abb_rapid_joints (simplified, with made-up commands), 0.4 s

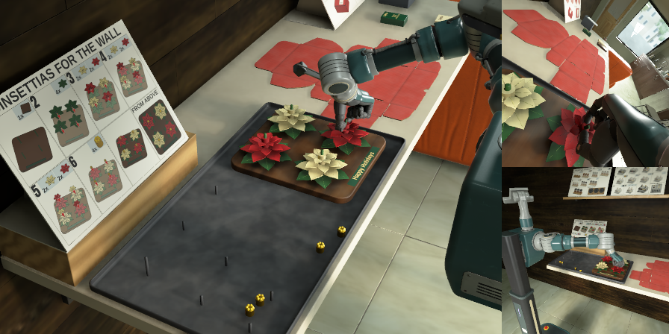R joints 98 71 -121 93 60 -87 126, 473 -501 65, -1 0 -100, -13 -99 0, 5, tips 17 31 106, 19 59 108, 7 44 66, -10 42 59, -21 41 54. Torso joints 729. Base. Camera 32 806 955, 38 -71 -60, -88 -47 -1
MoveAbsJ [98.2,70.6,-120.8,93.0,59.7,-87.5,125.9], v10, fine, tool0;
g_MoveTo 5.0;
Set_thumb [17.0,31.3,106.2];
Set_index [18.8,58.8,108.1];
Set_middle [6.8,43.7,65.7];
Set_ring [-9.9,42.3,58.9];
Set_little [-21.2,40.6,53.5];
Set_torso [729.0];
Set_base [0.0,0.0,0.0];

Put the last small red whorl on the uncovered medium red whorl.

MoveAbsJ [98.1,70.3,-120.4,92.5,60.4,-88.4,126.7], v10, fine, tool0;
g_MoveTo 9.4;
Set_thumb [16.9,27.8,106.7];
Set_index [18.9,61.8,108.0];
Set_middle [6.8,43.7,65.8];
Set_ring [-10.0,42.4,58.9];
Set_little [-21.2,40.6,53.2];
Set_base [0.2,-0.1,0.0];
